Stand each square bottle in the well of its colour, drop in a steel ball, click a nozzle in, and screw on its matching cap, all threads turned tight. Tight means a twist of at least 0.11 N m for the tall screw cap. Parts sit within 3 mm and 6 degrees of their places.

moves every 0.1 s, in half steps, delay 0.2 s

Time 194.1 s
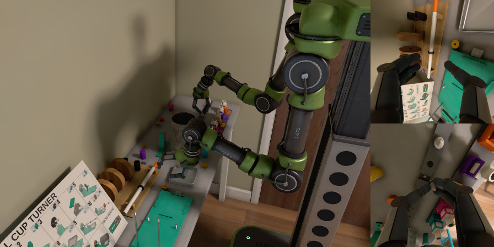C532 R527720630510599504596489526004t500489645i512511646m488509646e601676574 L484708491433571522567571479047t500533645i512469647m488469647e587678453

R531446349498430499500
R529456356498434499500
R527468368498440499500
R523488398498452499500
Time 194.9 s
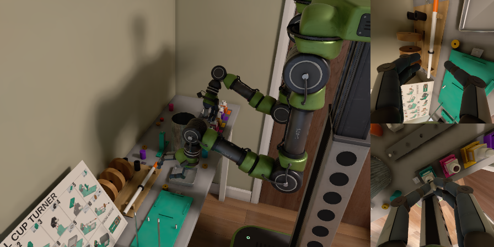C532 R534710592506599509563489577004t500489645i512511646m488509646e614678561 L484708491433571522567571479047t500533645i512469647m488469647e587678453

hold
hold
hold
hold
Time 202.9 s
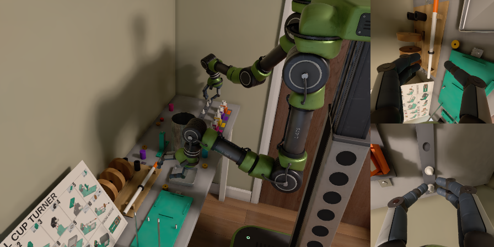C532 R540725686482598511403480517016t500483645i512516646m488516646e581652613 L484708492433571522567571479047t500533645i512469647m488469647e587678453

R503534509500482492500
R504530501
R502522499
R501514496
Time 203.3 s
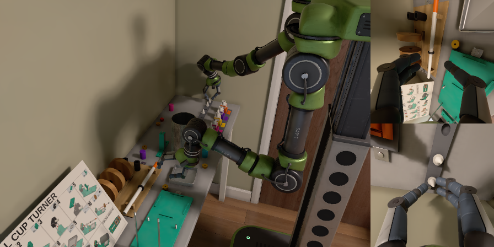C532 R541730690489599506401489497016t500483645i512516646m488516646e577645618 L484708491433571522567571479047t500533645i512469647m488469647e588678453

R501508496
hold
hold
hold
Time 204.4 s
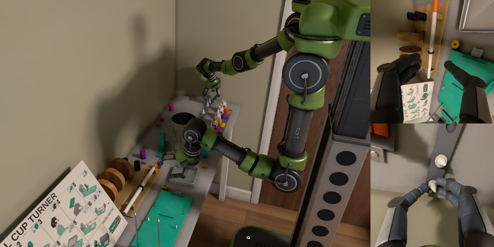C532 R541733690489599506401490496016t500483645i512516646m488516646e576643620 L484708491433571522567571479047t500533645i512469647m488469647e588678453

R501494496t500501500i500499500m500499500
Rt500505500i500496500m500496500
R501494496
Rt500505500i500496500m500496500
Rt500505500i500496500m500495500
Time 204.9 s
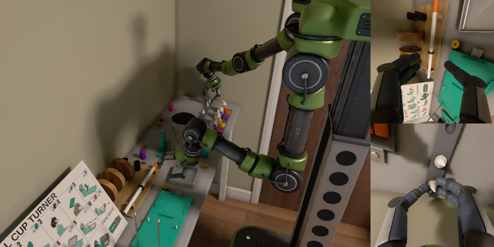C532 R541733690489599506401490496011t500486645i512514646m488514646e576643620 L484708491433571522567571479047t500533645i512469647m488469647e588678453

Rt500505500i500496500
Rt500501500i500499500m500499500
Rt500503498i500497499m500498499
hold
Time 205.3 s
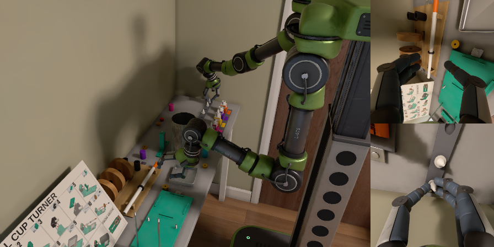C532 R541733690489599506401490496006t500489646i512512647m488511647e576643619 L484708491433571522567571479047t500533645i512469647m488469647e588678453

Rt500505498i500496498m500496498
R503496497m500496499
R503492497
R503482497
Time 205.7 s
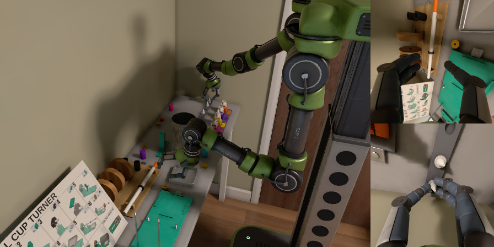C532 R541733690489599506401490496005t500490645i512512647m488511647e576644619 L484708491433571522567571479047t500533645i512469647m488469647e588678453

R501472496500498500500
R506460487501494498500
R511452476499490496500
R522448463497484495500
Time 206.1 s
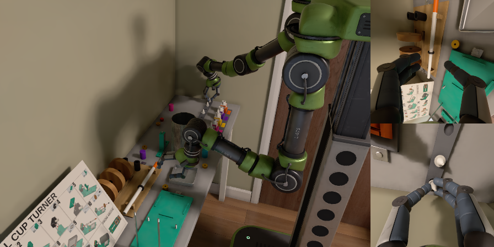C532 R542729690490599506401490495003t500490645i512511646m488510647e577647617 L484708491433571522567571479047t500533645i512469647m488469647e588678453

R529444454497478497500
R536444444496472499500
R542444438496466501500
R549444429498460501500
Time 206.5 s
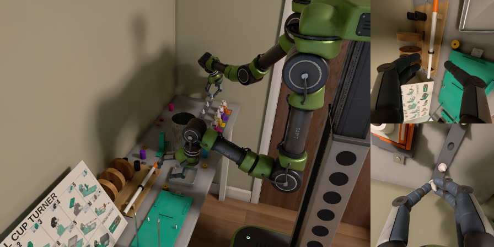C532 R546720683491600504402492483003t500490645i512511646m488510647e583658607 L484708491433571522567571479047t500533645i512469647m488469647e588678453

R554444425498458501500
R554450425498458501500
R551460430498460501500
R540482443498468501500
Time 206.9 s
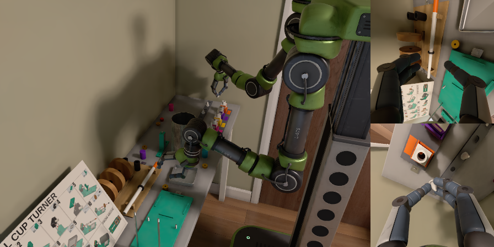C532 R554711671490599500408490461003t500490645i512511646m488510647e593668594 L484708491433571522567571479047t500533645i512469647m488469647e587678453

R529502459498476499500
R517512478
R507512490498494499500i500498500
R503508497
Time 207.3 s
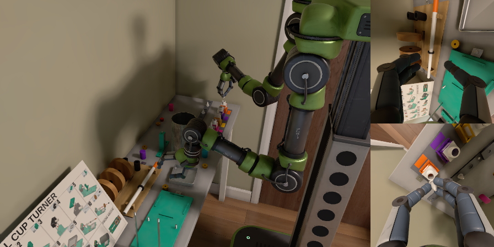C532 R559710663490599497415490448003t500490645i512511646m488510647e598672587 L484708491433571522567571479047t500533645i512469647m488469647e587678453

hold
hold
hold
hold
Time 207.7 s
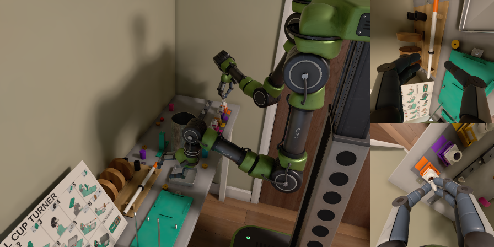C532 R560711663490599496416489447003t500490645i512511647m488510647e599672586 L484708491433571522567571479047t500533645i512469647m488469647e587678453

hold
hold
hold
R501500498
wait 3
R502504501
R502510501
R502510501502500501500
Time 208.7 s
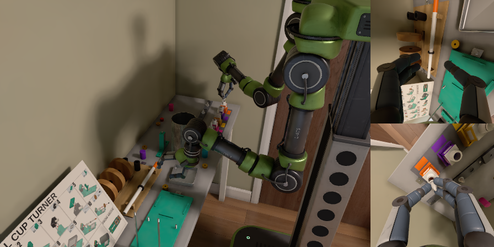C532 R559712663490599496416489447003t500490645i512511647m488510647e599672586 L484708491433571522567571479047t500533645i512469647m488469647e587678453

R502508501
R502508499
R502510499
R503510497
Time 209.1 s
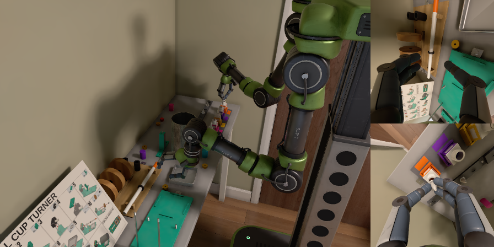C532 R560714663490599497416490447003t500490645i512511647m488510647e599673586 L484708491433571522567571479047t500533645i512469647m488469647e587678453

R503510497
R503512497
hold
R501510498
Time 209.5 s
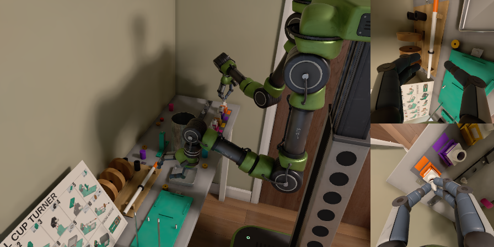C532 R560714663489599498416490447003t500490645i512511647m488510646e599673585 L484708491433571522567571479047t500533645i512469647m488469647e587678453

R501510498
hold
hold
hold
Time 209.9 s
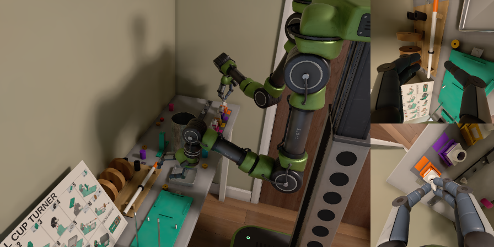C532 R560714663489599498416489447002t500490645i512510646m488509646e599673585 L484708491433571522567571479047t500533645i512469647m488469647e587678453

hold
Rm500500501
hold
hold
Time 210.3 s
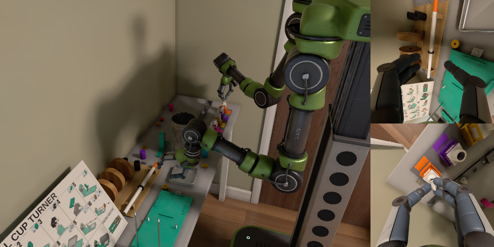C532 R560714663489599498416489447002t500490645i512510646m488509646e599673585 L484708491433571522567571479047t500533645i512469647m488469647e587678453

hold
hold
hold
hold
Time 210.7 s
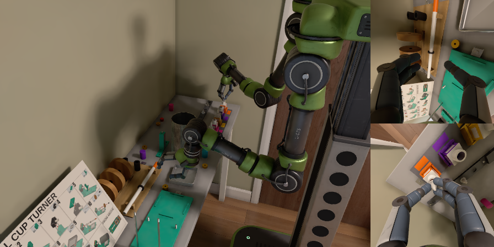C532 R560714663489599498416489447002t500490645i512510646m488509646e599673585 L484708491433571522567571479047t500533645i512469647m488469647e587678453

hold
hold
hold
hold
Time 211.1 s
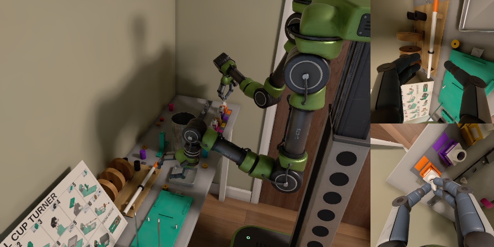C532 R560714663489599498416489447002t500490645i512510646m488509646e599673585 L484708491433571522567571479047t500533645i512469647m488469647e587678453

hold
hold
hold
R502504499
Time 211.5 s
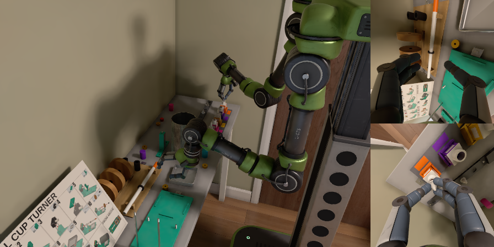C532 R560714663489599498416489447002t500490645i512510646m488509646e599673585 L484708491433571522567571479047t500533645i512469647m488469647e587678453

R502498499
R502492499
R501490498i500497499m500498500
R501490498
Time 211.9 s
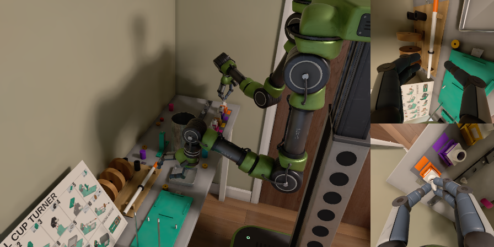C532 R560714663489599497416489447003t500490645i512511647m488509646e599673585 L484708491433571522567571479047t500533645i512469647m488469647e587678453

R499492496498500499500
R499496496
R499502496
R501506498
